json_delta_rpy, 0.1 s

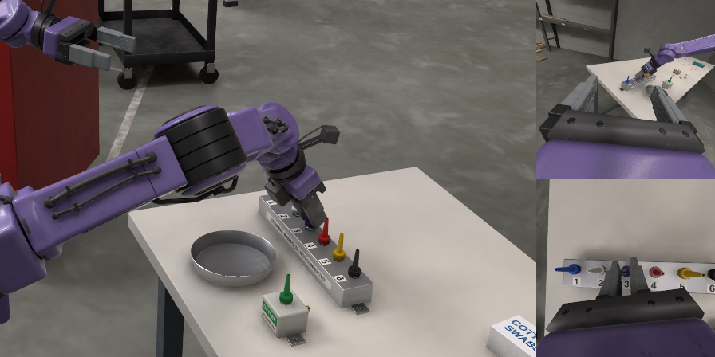R 661 -4 63, 52 9 -85, 19 -98 1, 19. L 427 358 241, 74 -67 -10, -67 -74 0, 94. Camera -23 -1131 819, 41 78 -47, 90 -43 8

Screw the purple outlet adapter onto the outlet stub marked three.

{"right": {"position": {"x": -0.2, "y": -0.1, "z": 0.0}, "rotation": {"roll": 0.0, "pitch": -0.1, "yaw": -8.0}, "grip": 0.00}}
